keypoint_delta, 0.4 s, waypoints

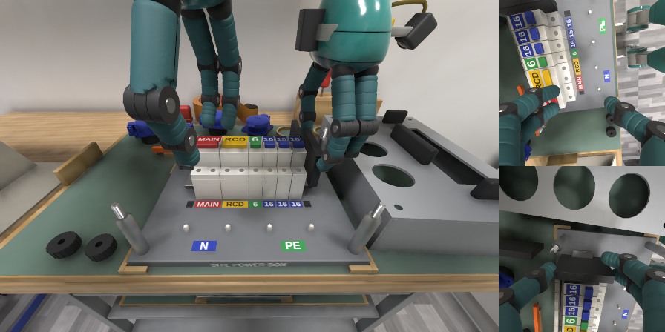R 91 122 218, 0 100 0, 15 0 -99, 58, tips 0 -39 145, 12 30 146, -12 43 147. L -41 77 159, -1 100 4, -21 3 -98, 52, tips 0 35 145, 12 -34 147, -12 -34 147. Base. Head 0 37. Camera 216, 0 60 80, 100 0 0

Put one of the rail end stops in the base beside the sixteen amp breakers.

R500505500502499486497499515t500509499i500500500m500486499 L500500500499500495501500504t500500500i500500500m500500500 B500500500 E500499
